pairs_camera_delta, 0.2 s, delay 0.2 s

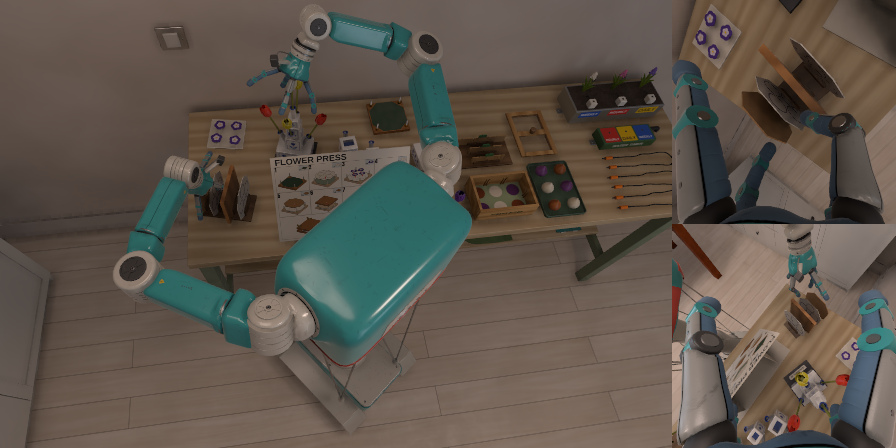R -144 -328 1222, -44 74 51, -8 -60 80, 126, tips 0 -83 117, 90 0 112, 0 90 112, -90 0 112. L -384 -112 1370, 1 9 100, 99 12 -2, 41, tips 0 32 124, 96 0 109, 0 -22 124, -96 0 109. Base. Camera 1390, 4 -45 -89

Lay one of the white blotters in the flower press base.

R: position x=-21 y=-38 z=-1 rotation rx=-25.3 ry=+22.0 rz=+19.1 thumb thumb_x=+0 thumb_y=+4 thumb_z=+2 index index_x=-10 index_y=+0 index_z=+6 middle middle_x=+0 middle_y=-10 middle_z=+6 ring ring_x=+10 ring_y=+0 ring_z=+6 | L: position x=+0 y=+0 z=-1 rotation rx=+0.1 ry=+0.0 rz=+0.0 grip=-23 thumb thumb_x=+0 thumb_y=-15 thumb_z=+0 index index_x=-1 index_y=+0 index_z=+0 middle middle_x=+0 middle_y=+8 middle_z=-1 ring ring_x=+1 ring_y=+0 ring_z=+0 | base forward=+0 left=+0 turn_left=+0.0
